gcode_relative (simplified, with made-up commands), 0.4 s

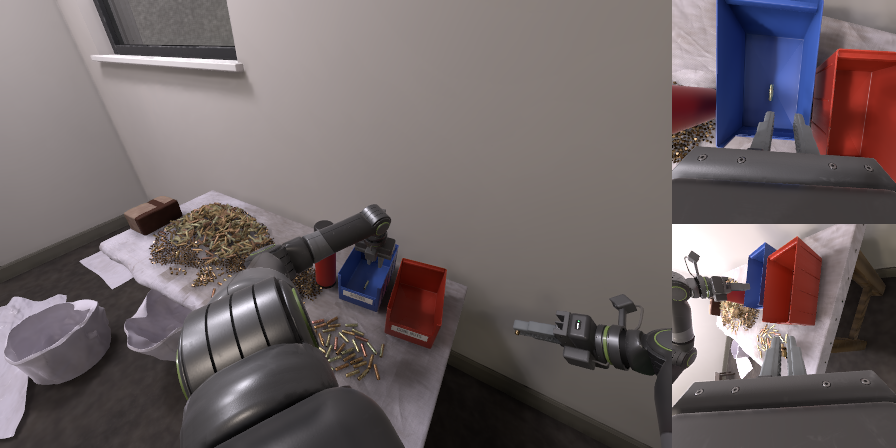R 597 205 257, -19 80 -57, 57 -38 -73, 7. L 488 591 169, 22 18 -96, 63 -78 -1, 25. Camera 95 83 761, 37 73 -57, 89 -45 0

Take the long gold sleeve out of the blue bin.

T1 G91 G1 X0.4 Y0.0 Z-0.3 A0.0 B0.0 C0.0 S0.0
T2 G91 G1 X5.7 Y39.2 Z-5.3 A-3.9 B3.8 C-0.7 S24.8
